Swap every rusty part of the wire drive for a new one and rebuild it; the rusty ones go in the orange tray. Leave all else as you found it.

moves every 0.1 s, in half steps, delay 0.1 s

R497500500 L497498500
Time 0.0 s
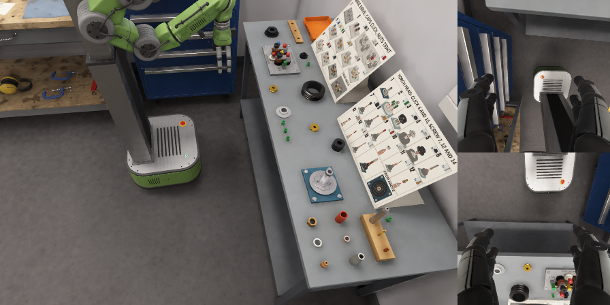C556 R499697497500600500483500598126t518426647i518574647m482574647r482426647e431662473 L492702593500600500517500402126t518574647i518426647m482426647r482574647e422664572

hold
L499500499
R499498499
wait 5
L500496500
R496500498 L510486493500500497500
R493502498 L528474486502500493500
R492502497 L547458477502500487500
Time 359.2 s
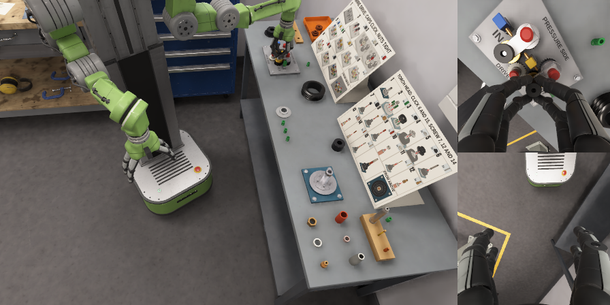C556 R444697369500600500583500556126t518426647i518574647m482574647r482426647e397656425 L569723541500600500586500450004t518511647i518491647m482491647r482506647e500654507

L497498500500510500500t500498499i500503499m500502499r500496498
L497498500500550500500t500493498i500508496m500508496r500491495
L497498500500594500500t500490496i500513493m500513493r500485492
Re500498500 L497498500499616499500t500493497i500510495m500511495r500487494e500522500
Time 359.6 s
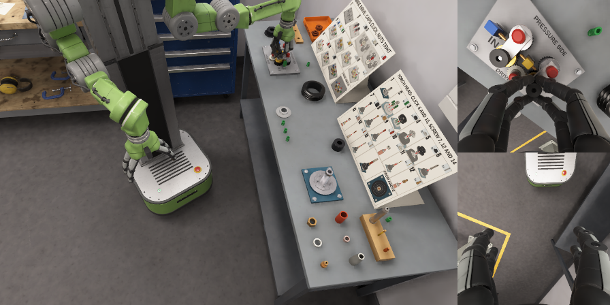C556 R444697369500600500583500556126t518426647i518574647m482574647r482426647e397656425 L568723541500600500572500430000t518509646i518493646m482493646r482505647e500654506

L497498500499620499500t500494497i500511494m500512494r500486493
L497498500500618500500t500493497i500513494m500514493r500484492
L497496500501618499500t500492496i500515492m500516492r500482491
L497498500500620500500t500491496i500516492m500517491r500481490
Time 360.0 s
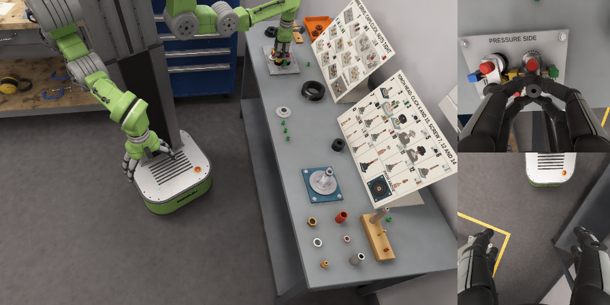C556 R444697369500600500583500556126t518426647i518574647m482574647r482426647e397656425 L568723541500600500493500400000t518507645i518494645m482494646r482505646e500658506

L497498500500620500500t500491495i500517491m500518490r500480489
L497496500499620499500
L497498500499620499500t500491496m500518491e500520500
L497498500500620500500
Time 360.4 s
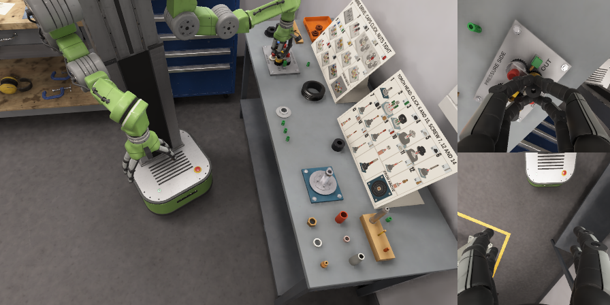C556 R444697369500600500583500556126t518426647i518574647m482574647r482426647e397656425 L568723541500600499419500442000t518506644i518495645m482494646r482504646e500661506

L496496498500620500500
L497498500500620500500
L497498500500620500500i500517491
L496498498500620500500
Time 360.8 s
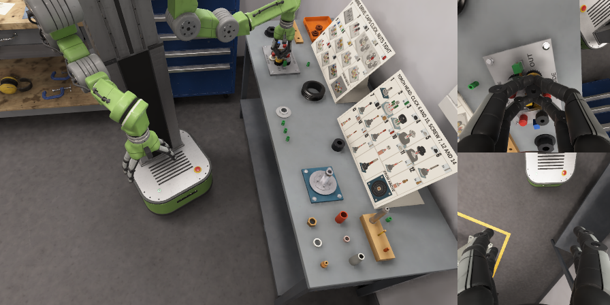C556 R444697369500600500583500556126t518426647i518574647m482574647r482426647e397656425 L568723541500600500403500526000t518506645i518495645m482494646r482504646e500665507

L499498499499620499500
L497498500499618499500
Re500498500 L496498498501618499500e501522501
L496498498501620499500
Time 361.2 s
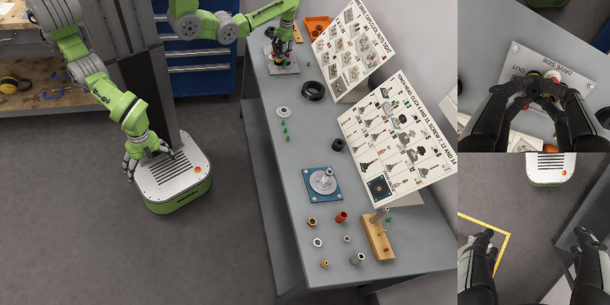C556 R444697369500600500583500556126t518426647i518574647m482574647r482426647e397656425 L568723541500600499457501590000t518506645i518495645m482494646r482505646e500668507

L496498498500620500500
L496498498500620500500
L497498500500620500500
L497498500500620500500
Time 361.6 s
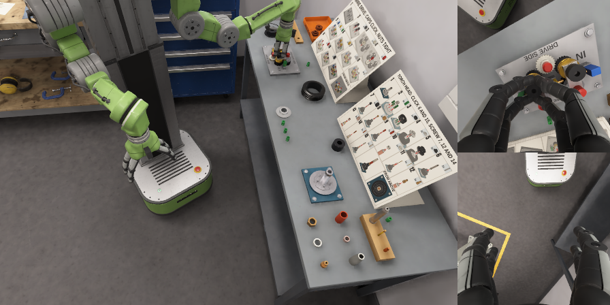C556 R444697369500600500583500556126t518426647i518574647m482574647r482426647e397656425 L569723541500600500543500590000t518506645i518495645m482494646r482505646e500672507

L496498498500618500500
L497498500501618499500t500495498i500511495m500512494r500486493
L497498500500612497500t500503501i500498500m500501499r500499498
L497496500500572500500t500509502i500489502m500493501r500508500
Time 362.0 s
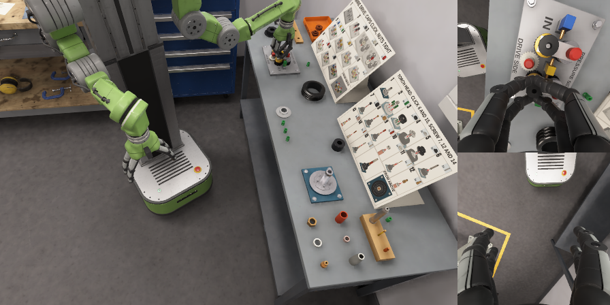C556 R444697369500600500583500556126t518426647i518574647m482574647r482426647e397656425 L568723541500600500597500526000t519504644i518497644m482494646r482505646e501674507

L499498499500520500500t500510502i500488502m500492501r500509500
L499496499500456500500t500509502i500488502r500508500
L497494500500408500500t500504501i500495501
L499494501500388500500t500501500i500499500r500502500
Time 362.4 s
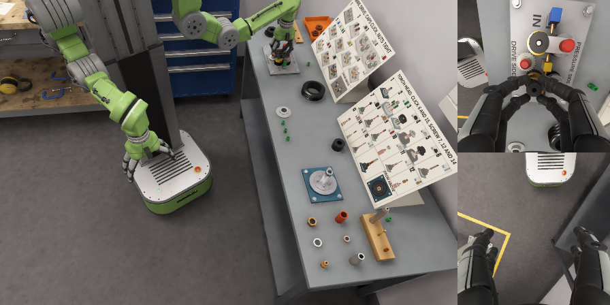C556 R444697369500600500583500556126t518426647i518574647m482574647r482426647e397656425 L568723541500600500596500528013t519515646i518485646m482487647r482514646e501675507

L497496500500384500500t500499500i500501500e500490500
L497496500500382500500r500499500
L499496501500382500500i500501500
L499498501500382500500
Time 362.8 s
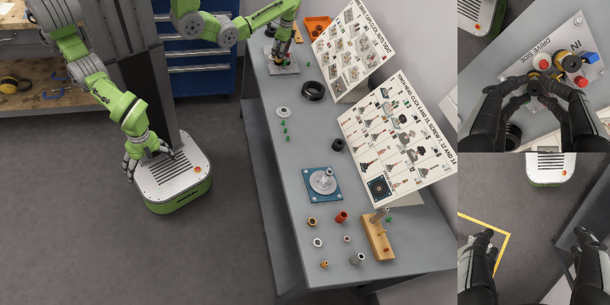C556 R444697369500600500583500556126t518426647i518574647m482574647r482426647e397656425 L569722541500600500542500591013t519514647i518485646m482486647r482514646e501672507

L496498501500382500500
L497498500500382500500
L497498500500384500500e500488500
L497498500500384500500
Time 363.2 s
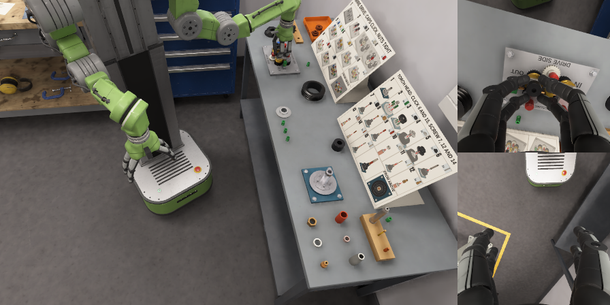C556 R444697369500600500583500556126t518426647i518574647m482574647r482426647e397656425 L568722541500600500449500586012t519514647i518486646m482486647r482514646e500668507

L497498500499382499500
L497498500499382499500
L497498500500384500500
L497498500500384500500
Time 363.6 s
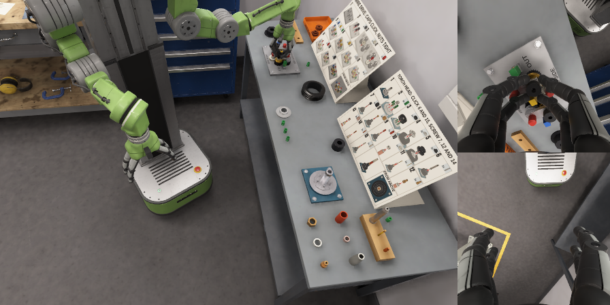C556 R444697369500600500583500556126t518426647i518574647m482574647r482426647e397656425 L568722541500600500404500528012t519514647i518486646m482486647r482514646e500666506

L499498501500382500500e500488500
L499498501500382500500
L499498501500384500500
L497498500500384500500
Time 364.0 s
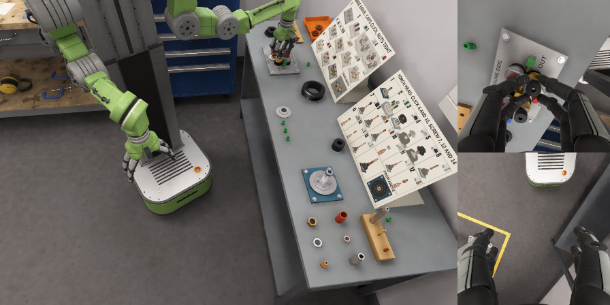C556 R444697369500600500583500556126t518426647i518574647m482574647r482426647e397656425 L568722541500600500423500437012t519514647i518486646m482486647r482514646e500661506

L497498500499382499500
L497500500499382499500e497490500
L496500501500382500500
L497502500500384500500
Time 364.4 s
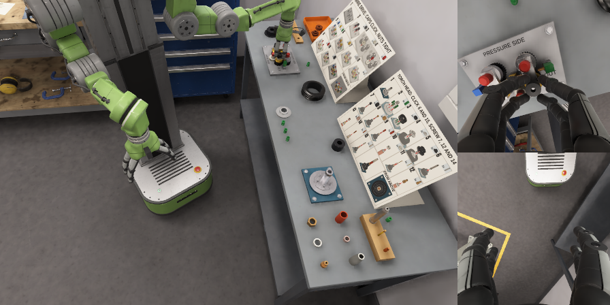C556 R444697369500600500583500556126t518426647i518574647m482574647r482426647e397656425 L568722541500600499487499401012t519514647i518486646m482486647r482514646e500659507

L497502500500384500500t500497500i500502500m500503500r500498500
L497500500500384500500t500495500i500505500m500505500r500496500
L497498500500390500500m500505500
L497498500500430500500t500495500i500505500m500506500r500496500
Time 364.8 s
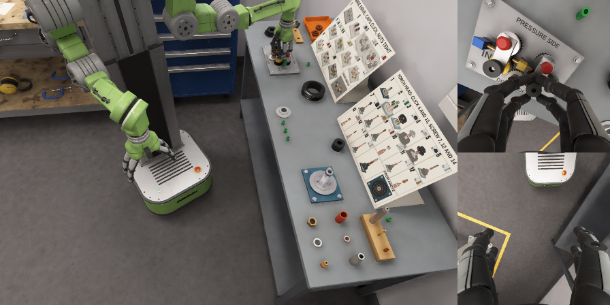C556 R444697369500600500583500556126t518426647i518574647m482574647r482426647e397656425 L568723541500600500566499425007t519511647i518488647m482489647r482512646e500656507

L497498500500474500500t499500500i500505500m500506500r500496500
Lt500501500i500505500m500505500r500496500
Li500505500r500496501
L497498500500508500500t500496498i500505497m500506497r500496498
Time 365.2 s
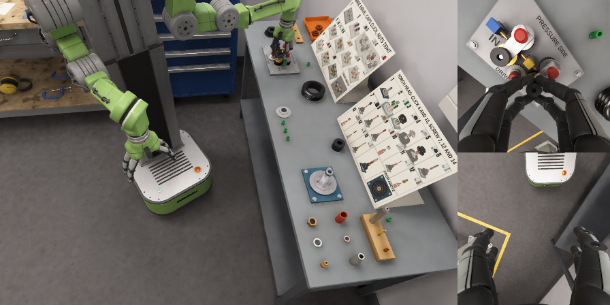C556 R444697369500600500583500556126t518426647i518574647m482574647r482426647e397656425 L568723541500600500581500441002t518510647i518493647m482494647r482508647e500654507

Re500498500 L499498499500548500500t500488495i500516492m500517491r500485492e500514500
L499498499500592500500t500482492i500523487m500524486r500477487
L499498499500614500500t500482491i500525485m500526484r500475485
L499498499500618500500t500481489i500529481m500529481r500471482
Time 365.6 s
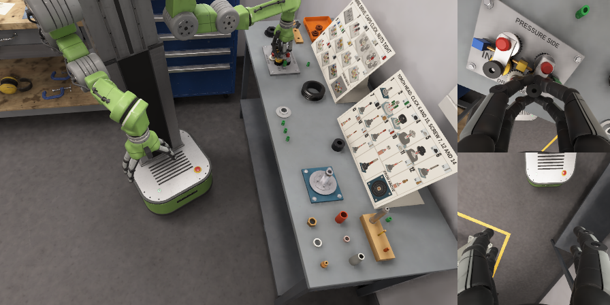C556 R444697369500600500583500556126t518426647i518574647m482574647r482426647e397656425 L568723541500600500547500412000t519505645i518494646m482496646r482507646e500656507

L496498498499618499500t499479487i500533477m500533477r500468478
L496498498499618499500t499476484i500537473m500537472r500464474
L496496498501618499500t499476483i500539469m500538469r500463471
L496496498501618499500t499473481i500542465m500541465r500459467
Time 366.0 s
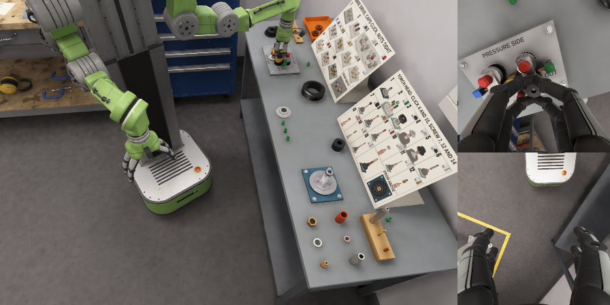C556 R444697369500600500583500556126t518426647i518574647m482574647r482426647e397656425 L569723541500600500464500407000t519502644i518495646m482498645r482505645e500659507

L496496498500618500500e501520501
L497496500500618500500i500543464
L497496500500618500500
L497496500500618500500r500459466
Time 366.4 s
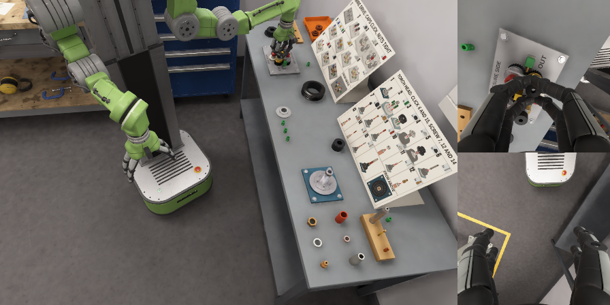C556 R444697369500600500583500556126t518426647i518574647m482574647r482426647e397657425 L568723541500600500406500466000t519500643i518494646m482498645r482505645e499663506

L497498500500618500500i500544463
L499498499500618500500
L497496497500618500500
L497496497500618500500i500545462
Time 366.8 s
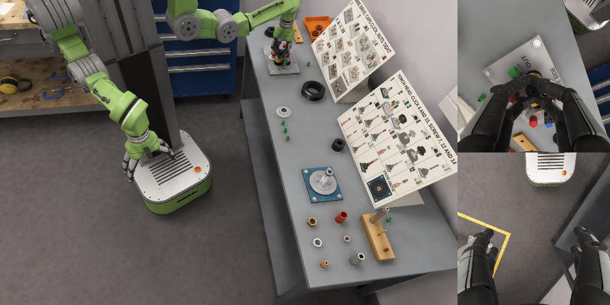C556 R444697369500600500583500556126t518426647i518574647m482574647r482426647e397656425 L569723541500600500413500550000t519500643i518493647m482499645r482505645e500666506

L496498498500618500500
Re500498500 L496498498500618500500e504520502
L496496498500616500500i500546461
L496498498500616500500
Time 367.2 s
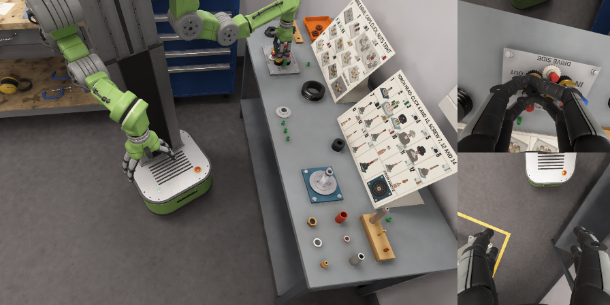C556 R444697369500600500583500556126t518426647i518574647m482574647r482426647e397656425 L569723541500600500492500600000t519500642i518493648m482499645r482507646e500670507

L496498498500618500500r500456464
L496498498500620500500
L497498500500618500500t499478484
L497498500500618500500m500538466
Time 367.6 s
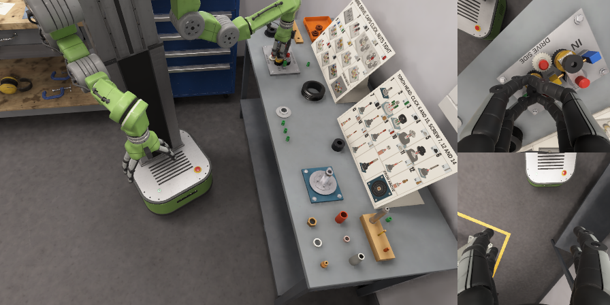C556 R444697369500600500583500556126t518426647i518574647m482574647r482426647e397656425 L568723541500600500562500578000t520497641i518491648m482501644r482509647e500672507

L499496501499618499500m500536467r500453461
L501496501499612499500i500548460m500536468
L501500501500572500500r500454462
Lt499481487i500545464m500534472r500456466
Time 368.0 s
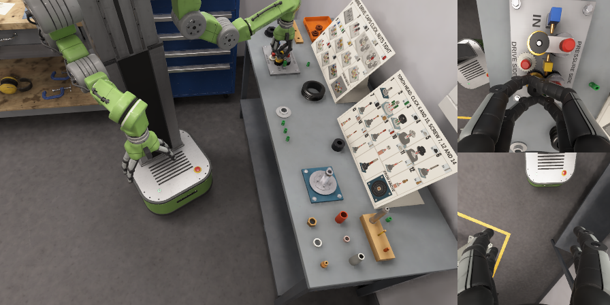C556 R444697369500600500583500556126t518426647i518574647m482574647r482426647e397656425 L568723541500600500600501510000t519497641i518491648m482503643r482509647e501675507

L500500500500504497500t499481487i500546463m500534471r500455465
Lt499479485i500548460m500536468r500453462
Lr500453461
Lt499480485i500547461m500535469r500453462
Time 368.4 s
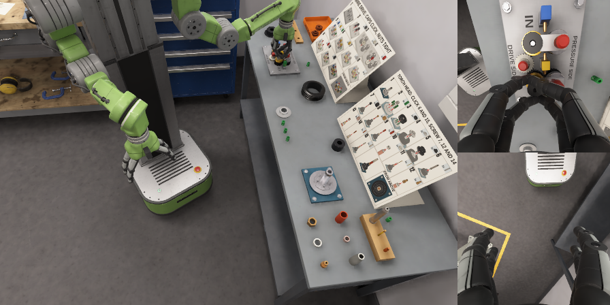C556 R444697369500600500583500556126t518426647i518574647m482574647r482426647e397656425 L568723541500600500600500505000t519497641i518491648m482503643r482510648e501675507

Lt499488492i500538473m500525481r500462474
L500502500t499504501i500515490m500502496r500484490
Lt499516505i500496498m500484503r500502498
Lt499518506i500495499m500482504r500504499
Lt499518507
L504500499t499519507
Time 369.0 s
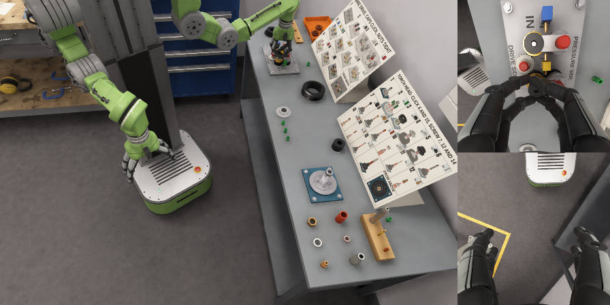C556 R444697369500600500583500556126t518426647i518574647m482574647r482426647e397656425 L567723541500600500600500505000t519500640i518487647m482493644r482512646e500675507

L504492499t499516505r500503500
L500478500t500506501i500497500m500497501r500503500
L497462500500500500500t500505500i500492500m500492501r500508500
L494450500t501508499i500487500m500487500r500513500
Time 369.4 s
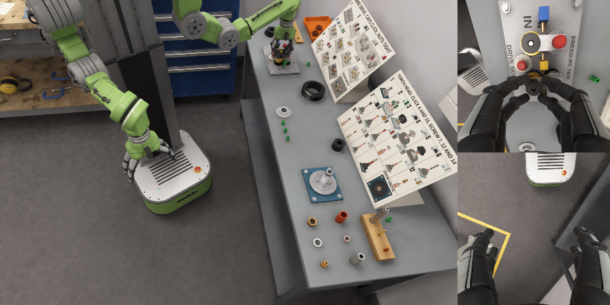C556 R444697369500600500583500556126t518426647i518574647m482574647r482426647e397656425 L569721541501600500600499505020t518521648i518485647m482485646r482516647e501674507

L496438501500500497500t500513499i500483500m500483500r500516500
L496430501503500495500t500516499i500481500m500481500r500518500
L497422500506500489500t500517500i500481500m500481500r500519500
L497416500506500486500t500515500i500484500m500483500r500516500
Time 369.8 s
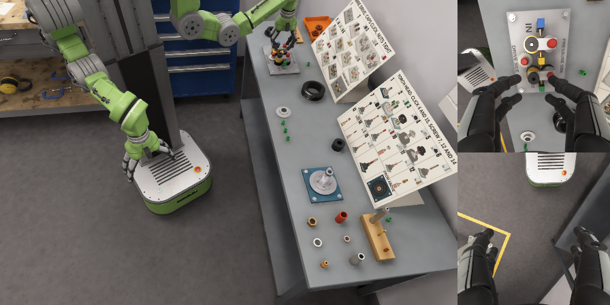C556 R444697369500600500583500556126t518426647i518574647m482574647r482426647e397656425 L568707541504600502600496504054t518536647i518466647m482466647r482534647e500669507

Re500502500 L497416500505500488500e489462494
L496422501506500489500
L496438501505500490500
L497458500503500495500
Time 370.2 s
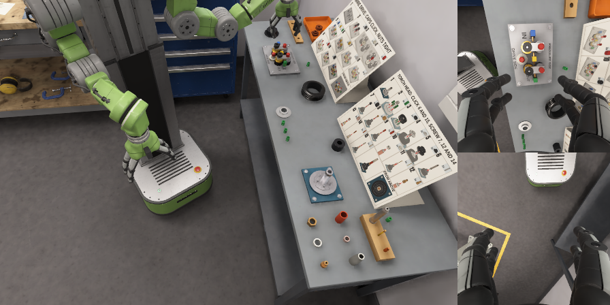C556 R444697369500600500583500556126t518426647i518574647m482574647r482426647e397656425 L568691541513599506599487504078t518547647i518454647m482453647r482546647e499663506

L497476500r500501500
hold
hold
hold
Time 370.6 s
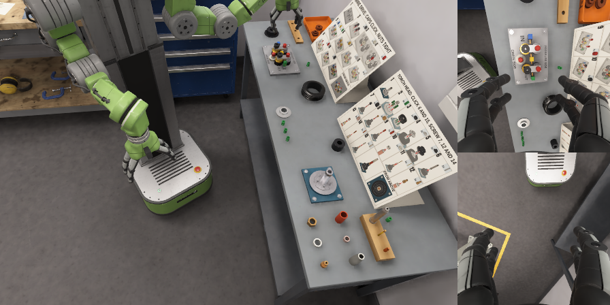C556 R444697369500600500583500556126t518426647i518574647m482574647r482426647e397656425 L568686541515599508599485504079t518548647i518453647m482452647r482547647e498661506

hold
hold
hold
hold
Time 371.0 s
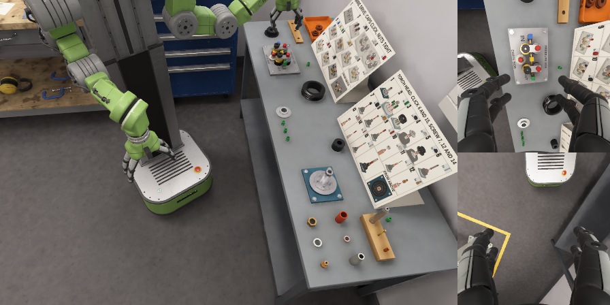C556 R444697369500600500583500556126t518426647i518574647m482574647r482426647e397656425 L568686541515599508599485504079t518548647i518453647m482452647r482547647e498661506

hold
hold
hold
